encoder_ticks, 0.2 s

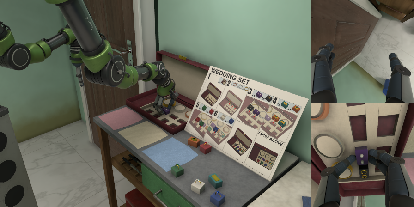R joints -2 17 58 -18 -37 -144, 627 -208 834, 4 9 -99, -93 37 0, 31, tips 0 -25 145, 12 24 146, -12 23 147. L joints 0 14 85 0 -110 0, 597 221 955, 48 0 -88, -88 0 -48, 126, tips 0 75 145, 12 -74 147, -12 -74 147. Torso joints 784. Camera -424 -798 1514, 75 46 -47, 51 -86 -4
2023,2247,2707,1843,1623,414,31,0,-25,145,12,24,146,-12,23,147,2048,2203,3019,2048,794,2047,126,0,75,145,12,-74,147,-12,-74,147,784

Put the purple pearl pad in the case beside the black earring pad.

2020,2242,2734,1842,1596,408,32,0,-25,145,12,24,146,-12,24,147,2048,2203,3019,2048,794,2047,126,0,75,145,12,-74,147,-12,-74,147,784
